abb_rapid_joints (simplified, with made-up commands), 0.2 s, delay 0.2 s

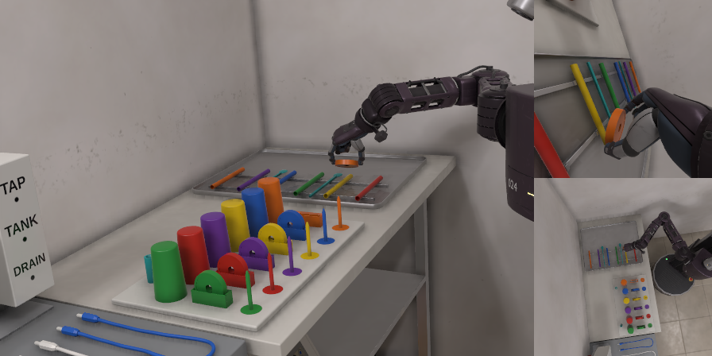R joints 93 119 -92 128 48 -69 32, 280 -535 71, -11 -39 -91, 91 -40 6, 36, tips 13 6 104, 13 71 105, 5 38 53, -8 35 48, -18 34 44. Torso joints 523. Base. Camera 772 1078 555, -17 -94 -29, -98 20 -9
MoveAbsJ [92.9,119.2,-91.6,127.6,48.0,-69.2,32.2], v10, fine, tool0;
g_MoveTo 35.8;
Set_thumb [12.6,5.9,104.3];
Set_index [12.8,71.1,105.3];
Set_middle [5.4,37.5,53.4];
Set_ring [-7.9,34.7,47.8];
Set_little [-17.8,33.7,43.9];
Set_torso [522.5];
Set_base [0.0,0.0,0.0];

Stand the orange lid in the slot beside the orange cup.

MoveAbsJ [94.7,113.5,-88.4,129.0,58.6,-69.7,46.7], v200, fine, tool0;
g_MoveTo 20.5;
Set_thumb [13.2,18.2,103.6];
Set_index [13.6,59.2,104.4];
Set_middle [5.4,37.7,53.0];
Set_ring [-8.9,35.8,46.5];
Set_little [-17.9,34.8,42.7];
Set_torso [524.8];
Set_base [0.0,-0.1,0.0];
